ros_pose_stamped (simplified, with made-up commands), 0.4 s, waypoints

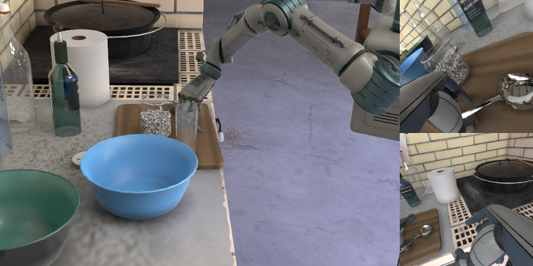R 567 -251 199, 1 69 -73, 98 -14 -12, 19, tips 15 28 122, 21 95 122, 5 29 74, -8 26 66, -19 29 67. L 608 39 36, 5 -1 -100, -41 -91 -1, 5, tips 14 -28 122, 21 -68 123, 5 -29 73, -13 -86 120, -28 -88 105. Camera -33 1489 792, 34 -82 -46, -92 -40 3
right_pose: {position: {x: 0.5672, y: -0.2508, z: 0.1989}, orientation: {x: -0.716, y: -0.593, z: -0.240, w: 0.280}}
right_gripper: {position: 0.0193}
right_thumb: {thumb_x: 0.0151, thumb_y: 0.0275, thumb_z: 0.1218}
right_index: {index_x: 0.0213, index_y: 0.0950, index_z: 0.1216}
right_middle: {middle_x: 0.0053, middle_y: 0.0286, middle_z: 0.0738}
right_ring: {ring_x: -0.0080, ring_y: 0.0262, ring_z: 0.0665}
right_little: {little_x: -0.0187, little_y: 0.0285, little_z: 0.0666}
left_pose: {position: {x: 0.6085, y: 0.0387, z: 0.0356}, orientation: {x: 0.978, y: -0.208, z: 0.024, w: 0.001}}
left_gripper: {position: 0.0053}
left_thumb: {thumb_x: 0.0144, thumb_y: -0.0280, thumb_z: 0.1223}
left_index: {index_x: 0.0208, index_y: -0.0679, index_z: 0.1234}
left_middle: {middle_x: 0.0055, middle_y: -0.0288, middle_z: 0.0734}
left_ring: {ring_x: -0.0131, ring_y: -0.0863, ring_z: 0.1199}
left_little: {little_x: -0.0278, little_y: -0.0876, little_z: 0.1048}

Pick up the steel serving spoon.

right_gripper: {position: 0.0191}
right_thumb: {thumb_x: 0.0155, thumb_y: 0.0279, thumb_z: 0.1213}
right_index: {index_x: 0.0213, index_y: 0.0944, index_z: 0.1221}
right_middle: {middle_x: 0.0053, middle_y: 0.0286, middle_z: 0.0737}
right_ring: {ring_x: -0.0087, ring_y: 0.0262, ring_z: 0.0686}
right_little: {little_x: -0.0162, little_y: 0.0288, little_z: 0.0644}
left_pose: {position: {x: 0.6116, y: 0.0335, z: 0.0326}, orientation: {x: 0.979, y: -0.204, z: 0.024, w: 0.001}}
left_gripper: {position: 0.0060}
left_thumb: {thumb_x: 0.0146, thumb_y: -0.0278, thumb_z: 0.1223}
left_index: {index_x: 0.0208, index_y: -0.0694, index_z: 0.1234}
left_middle: {middle_x: 0.0055, middle_y: -0.0289, middle_z: 0.0735}
left_ring: {ring_x: -0.0131, ring_y: -0.0865, ring_z: 0.1199}
left_little: {little_x: -0.0278, little_y: -0.0878, little_z: 0.1044}
